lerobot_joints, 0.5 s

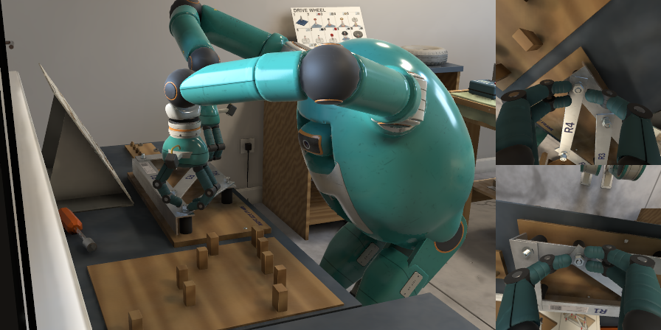R joints 138 69 -100 132 104 -71 -14, 379 -129 57, 0 0 -100, -18 98 0, 17, tips 0 -18 130, 12 16 130, -12 17 131. L joints 129 67 -95 105 -75 77 23, 512 162 57, 0 -1 -100, 78 -63 1, 17, tips 0 18 130, 12 -17 131, -12 -16 131. Torso joints 355. Base. Camera 830 1262 504, -36 -88 -30, -93 37 1
{"right_j1.pos": 138.1, "right_j2.pos": 69.2, "right_j3.pos": -99.9, "right_j4.pos": 132.3, "right_j5.pos": 103.7, "right_j6.pos": -71.2, "right_j7.pos": -13.7, "right_grip.pos": 14, "right_thumb_x.pos": 0.0, "right_thumb_y.pos": -17.9, "right_thumb_z.pos": 129.8, "right_index_x.pos": 11.5, "right_index_y.pos": 15.6, "right_index_z.pos": 130.0, "right_middle_x.pos": -11.5, "right_middle_y.pos": 17.0, "right_middle_z.pos": 130.9, "left_j1.pos": 129.1, "left_j2.pos": 67.2, "left_j3.pos": -95.4, "left_j4.pos": 104.7, "left_j5.pos": -75.1, "left_j6.pos": 77.4, "left_j7.pos": 23.1, "left_grip.pos": 14, "left_thumb_x.pos": 0.0, "left_thumb_y.pos": 17.8, "left_thumb_z.pos": 129.8, "left_index_x.pos": 11.5, "left_index_y.pos": -16.7, "left_index_z.pos": 130.7, "left_middle_x.pos": -11.5, "left_middle_y.pos": -16.3, "left_middle_z.pos": 130.6, "t1.pos": 355.1, "forward.pos": 0.0, "left.pos": 0.0, "turn_left.pos": 0.0}

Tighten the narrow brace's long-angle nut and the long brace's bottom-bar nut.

{"right_j1.pos": 134.2, "right_j2.pos": 70.0, "right_j3.pos": -95.7, "right_j4.pos": 131.9, "right_j5.pos": 102.7, "right_j6.pos": -74.0, "right_j7.pos": -75.4, "right_grip.pos": 13, "right_thumb_x.pos": 0.0, "right_thumb_y.pos": -17.4, "right_thumb_z.pos": 129.4, "right_index_x.pos": 11.5, "right_index_y.pos": 15.8, "right_index_z.pos": 130.1, "right_middle_x.pos": -11.5, "right_middle_y.pos": 17.0, "right_middle_z.pos": 130.9, "left_j1.pos": 132.6, "left_j2.pos": 66.2, "left_j3.pos": -100.5, "left_j4.pos": 103.3, "left_j5.pos": -73.1, "left_j6.pos": 74.8, "left_j7.pos": 83.4, "left_grip.pos": 13, "left_thumb_x.pos": 0.0, "left_thumb_y.pos": 17.5, "left_thumb_z.pos": 129.3, "left_index_x.pos": 11.5, "left_index_y.pos": -17.2, "left_index_z.pos": 130.7, "left_middle_x.pos": -11.5, "left_middle_y.pos": -16.3, "left_middle_z.pos": 130.4, "t1.pos": 355.5, "forward.pos": 0.0, "left.pos": 0.1, "turn_left.pos": 0.0}
